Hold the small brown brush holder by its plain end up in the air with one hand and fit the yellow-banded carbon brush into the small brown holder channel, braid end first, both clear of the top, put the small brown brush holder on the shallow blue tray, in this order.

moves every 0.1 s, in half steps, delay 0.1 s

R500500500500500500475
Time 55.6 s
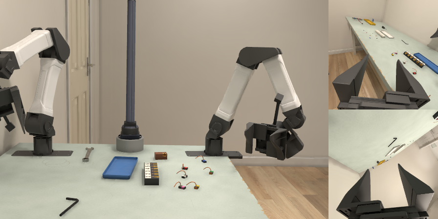C509 R402564505553557437584468543075 L569563537442518420418495558075

R511504511503498503500
R526508529510496509500
R555510554513488517500
R586512581514478525500
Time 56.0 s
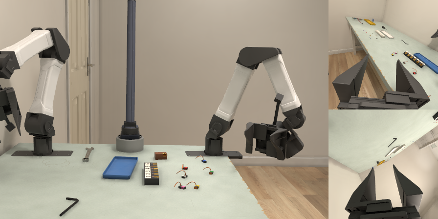C509 R403565505554557438584469544050 L569563537442518420418495558075

R610518604515466529500
R620526619518458532500
R619526622517454534500
R617520616515448535500
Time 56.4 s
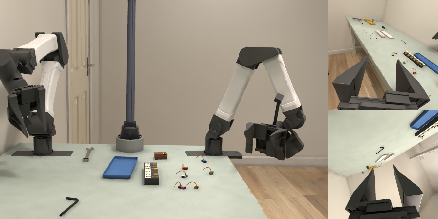C509 R419564516558563449577477560050 L569563537442518420418495558075

R613520611514444537500
R609526608515440539500
R608530605516438543500
R611526595513436546500
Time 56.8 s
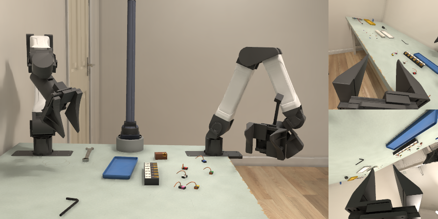C509 R437566532562573472557483581050 L569563537442518420418495558075

R612524588509436548500
R613522584505438547500
R615522583501440547500
R617522584496442546500
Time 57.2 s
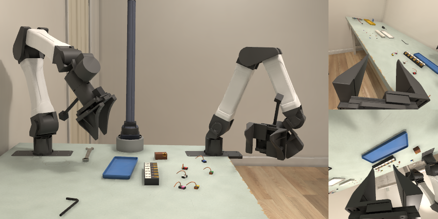C509 R454569545552585495529488595050 L569563537442518420418495558075

R619526583492444546500
R618530581487448544500
R617538578484452542500
R614548577481456539500
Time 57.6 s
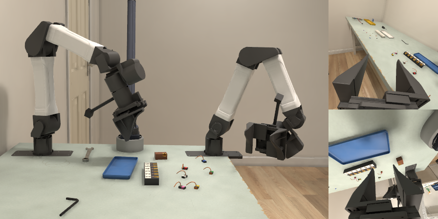C509 R472572557536593506501493600050 L569563537442518420418495558075

R601556569482464537500
R584560558484472532500
R556556541488482526500
R533546524491490522500
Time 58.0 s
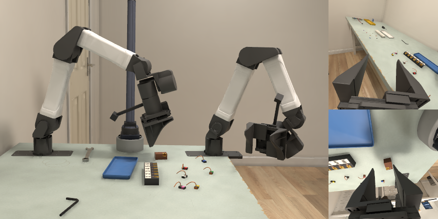C509 R488579568522597505483499598050 L569563537442518420418495558075

R514532510
R505520502
hold
R501506497
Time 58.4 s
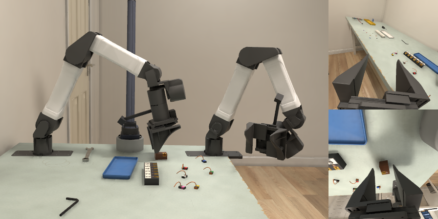C509 R491584570516599504479500598050 L569563537442518420418495558075

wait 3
R503516503
R505528507498500501500
R507538508
R510544509
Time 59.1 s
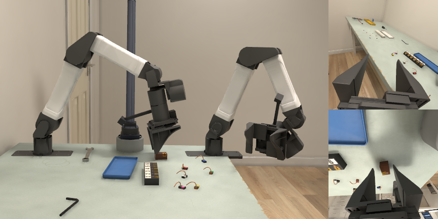C509 R491584570515599503479500598050 L569563537442518420418495558075

R507550508
R505550507
R503544503
hold
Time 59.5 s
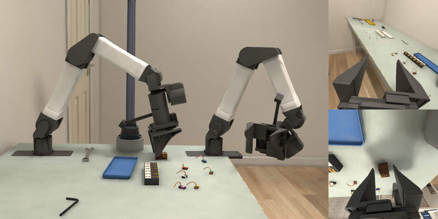C509 R492588571516599503478500598050 L569563537442518420418495558075

hold
R501522502
hold
R497520503497502503460
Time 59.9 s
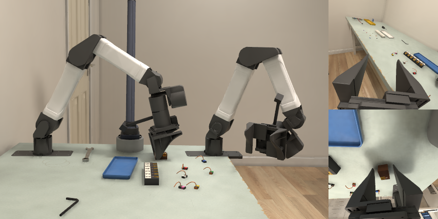C509 R493590571517599503478500598050 L569563537442518420418495558075

R494520502497502503460
R494520502498502505460
R494520502498502505474
hold
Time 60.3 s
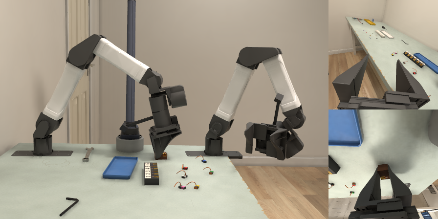C509 R493590571517598503478501598024 L569563537442518420418495558075

hold
R496486495498504494500 L501498497500502494500
R500452487496506484500 L496496495502506489500
R503414475497508469500 L477490496505514485500
R506376459496510456500 L453482494507522478500
R516352434493514443500 L424466486506538464500
R522354406490522435500 L400452480502550450500
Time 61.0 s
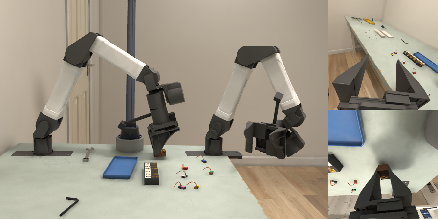C509 R492585570521598503480501598024 L568561536441520422420496560075

R522384383487526438500 L378442478500560442500
R518420373488528447500 L367438477496568439460
R520450371487526456500 L359438478495570442460
R524470371487524460500 L351446479496572450460
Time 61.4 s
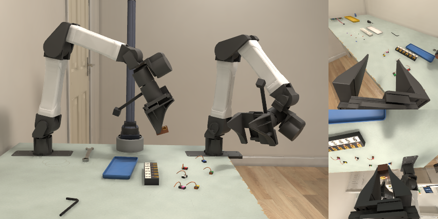C509 R494567556547588495494509599024 L552553534429533438439514578071

R527490374489522466500 L344458478502574459460
R530504375488520468500 L343472476506574466469
R530508382489516472500 L339486475510574470500
R531508390490514474500 L341502477512570474500
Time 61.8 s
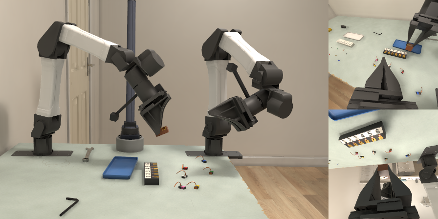C509 R495566540556582484509513599024 L530546531418546465475526593000

R536502407489510476500 L356520482516560481500
R537494428490506480500 L380536488520548484500
R533490451 L414538492517534487500
R528486468 L446534493514522491500
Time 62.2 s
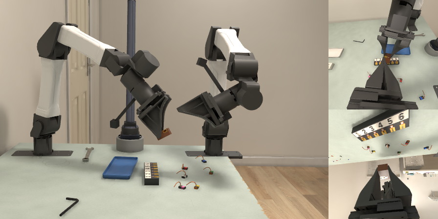C509 R497566526561575476519515597024 L508545530415553495509523597000

L471524492508512493500
L486514492504506494500
L495508491
hold
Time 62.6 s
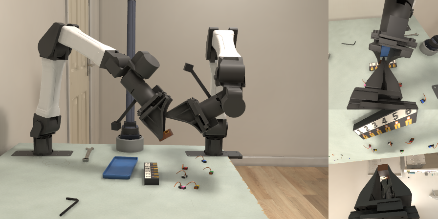C509 R499566524563574475520516597024 L502549530417555506519517597000

hold
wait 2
R512490491498498494509 L505524496
R507492495499500496500 L509542501503500497500
R506492498499500496509 L511552502
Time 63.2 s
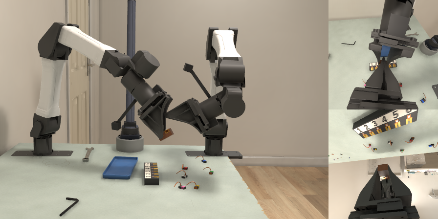C509 R499565524563574475519516597024 L502549530417555507519517597000

R506492498499500496509 L512558504
R507492497499500496509 L512554504
R507490497 L516544496
R509486495498500494509 L523538487495502493500
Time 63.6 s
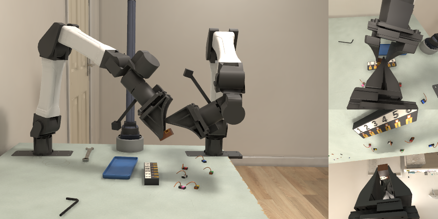C509 R499565524563574475519516597025 L502553531417555508519515597000

R511480494497500493500 L530540482496502489500
R514476492496500491500 L534548487
R516474492 L531554492498502490500
R519472493494498489509 L528554496
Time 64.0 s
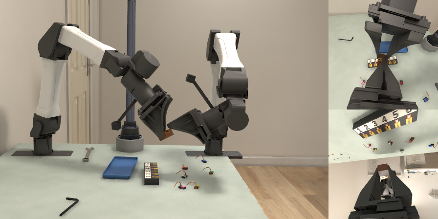C509 R499565524563573475520516597025 L505557530417556507519515597000

R521468492493498488500 L523554498
R522466492 L518556497
R524464489492498486500 L513556500500504494500
R524464489 L504556500502504493500
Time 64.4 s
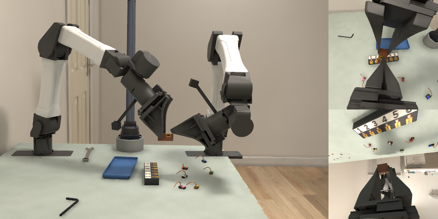C509 R499565524563573475519516597025 L507560529418556507519516597000

R525462488 L496550501502504495500
R526462490492498484500 L490544502504502499500
R526462490 L485536501503502501500
L487530500503500503500
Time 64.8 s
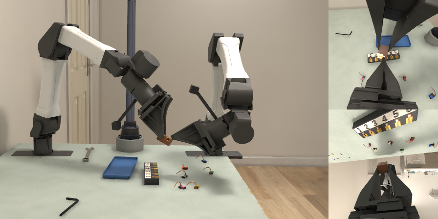C509 R499565524563573475520516597025 L507565528418557508520515597000

hold
hold
R524466489492498486500
R514480492495498491500 L494506500504500505500
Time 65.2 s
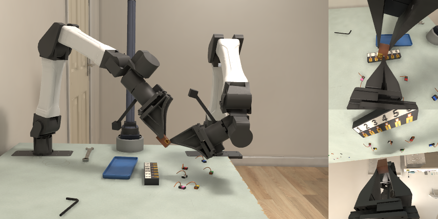C509 R499565524564573475519516597025 L506567528418557508520516597000

R505492496499500496500 L494502500505498507500
R503496497499500498500 L494500500
hold
R504496499499500498500
hold
R502496499499500498490 L496498500502498506500
R495496498 L515486499495492504500
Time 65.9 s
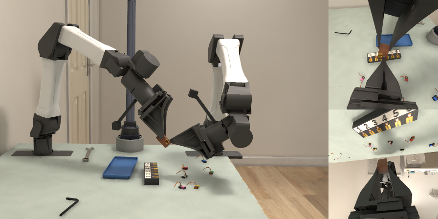C509 R499565524563573475519516597025 L506567528418556508520516597000

R485498499500502500500 L538470499487484499500
R474504505501498504500 L573450494469472492500
R462510512502494506500 L602430487451464484500
R454508515502486510500 L613422477429470471500
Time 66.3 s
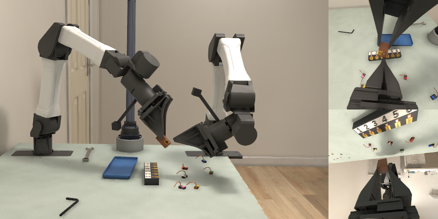C509 R498566524563574475519516597024 L511564528418557500513519597000

R451500518500476511500 L606432470416482459524
R452494520496466512500 L588456473413498445500
R453490524494456513500 L570478476416512436500
R453490528494450513500 L555494475417524429500
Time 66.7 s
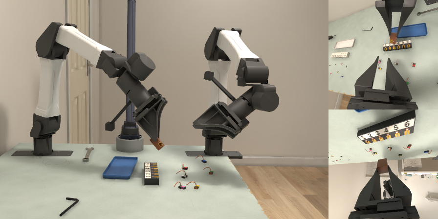C509 R494567525561576479512517598024 L524553525427562471507549587024

R454490530494446513500 L545504477420532423500
R457480529491442510500 L539520479427538419500
R464470524489440506500 L533536481431542419500
R465468526491438504500 L527542481437548417500
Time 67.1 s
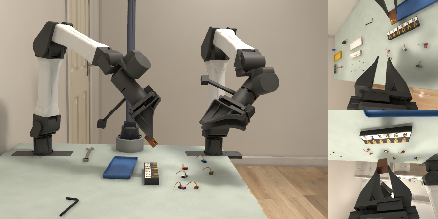C509 R489566527560579488492520598024 L529553523441569458532567567024

R465468526491438504500 L524548478438552416500
R466468528492436501500 L522554479444554414500
R466466530493436498500 L519556476446558414500
R468464529492436495500 L516564475450560414500
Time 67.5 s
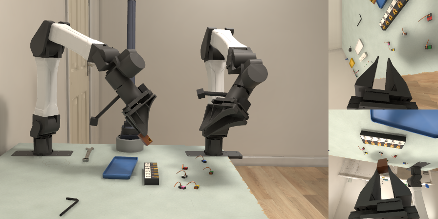C509 R484565530558581500469522592024 L529558521454575452565565540024

R470460528493436492500 L514570474455564414500
R473458530493436488500 L512576474459566415500
R475458531494438485500 L509578473463568413500
R475456531496438482500 L506582470467570414500
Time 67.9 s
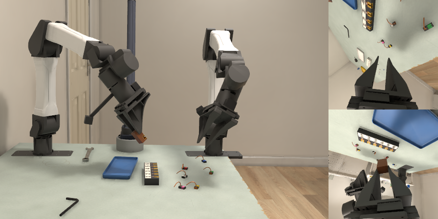C509 R480564533557581513448524582024 L528566520465579449589544508024

R478458532497442480500 L504584464473568416500
R477466534499448481500 L501576457476562426500
R477478536503458484500 L501562451480550437500
R482482532 L503550452487536454500
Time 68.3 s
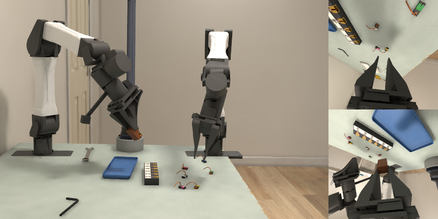C509 R476562536556579526431527567024 L526577516477583450596511474024

R486486526503478490500 L506540459492524467500
L507528467496514478500
L505514473
hold
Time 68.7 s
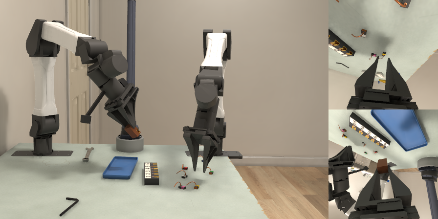C509 R475561538556577530427528562024 L527583514483586451594499466024

hold
hold
hold
hold
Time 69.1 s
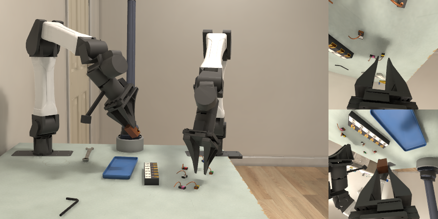C509 R475561538555577531426528561024 L527584514484586452594498465024

hold
L497508486497498499500
L498520488498494501500
L492524473496492501500
L488524457494492502500
L484524453493492503500
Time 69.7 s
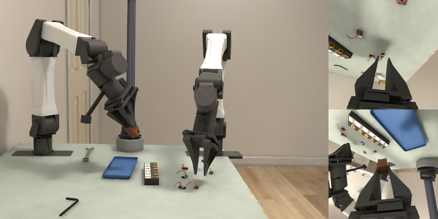C509 R475561538555577531426528561024 L527585513484586451594498466024

L484520453
L486510456
L486498458
L488492464490498502500
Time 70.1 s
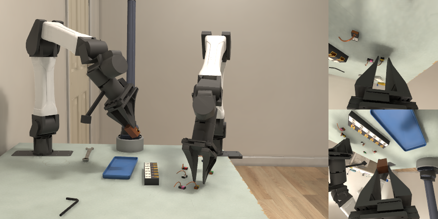C509 R475561538555577531426528561024 L526590510485586452595498468024

hold
hold
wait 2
L491496482495502498500
L492498484497506497500
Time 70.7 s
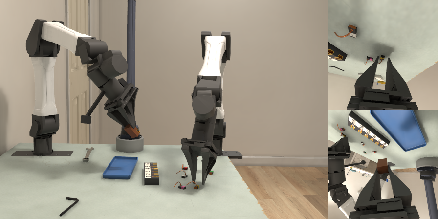C509 R475561538555577531426528561024 L525589508485585450595498468024

hold
L492498484
L494500483
L494502483497504497500
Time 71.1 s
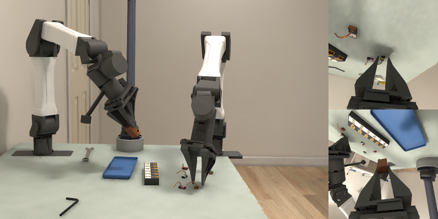C509 R475561538555577531426528561024 L525590508484585450594498467024

hold
hold
L493498481
hold
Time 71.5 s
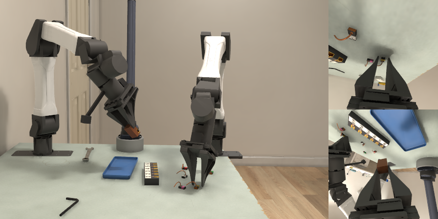C509 R475561538555577531426528561024 L525591508485586451594498466024

hold
L493494481495502498497
hold
hold
L495494481495502498497
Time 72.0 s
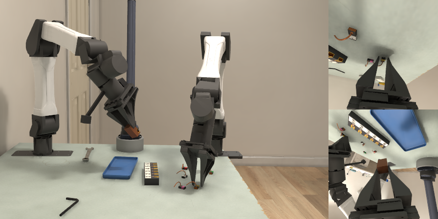C509 R475561538555577531426528561024 L525590508485586451594498466021

hold
L496496482495502498497
hold
L496496482496502500497
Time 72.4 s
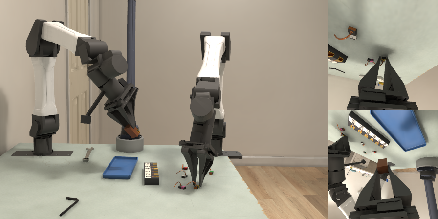C509 R475561538555577531426528561024 L525590508485586451594497466015

hold
L496496482496502500497
hold
hold
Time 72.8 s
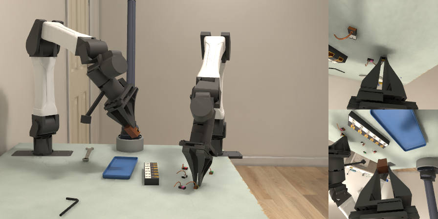C509 R475561538555577531426528561024 L525590508484586451594498466009

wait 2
R498494501 L496472489487502500495
R502494495 L495446498479504501495
R504494494503498497500 L490408508469516503500
R504494494505498496500 L482374520458532501500
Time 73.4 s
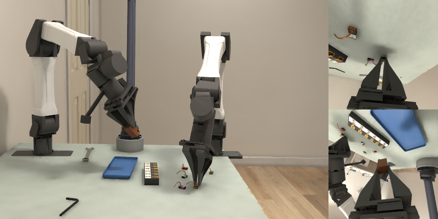C509 R475561538555577531426528561024 L524589508484585450594497466009

R504492494 L471364526452552492500
R505492496507498495500 L462376529452570482500
R504492494507498495500 L458404535458582469500
R503492497507498495500 L458434542465590458500
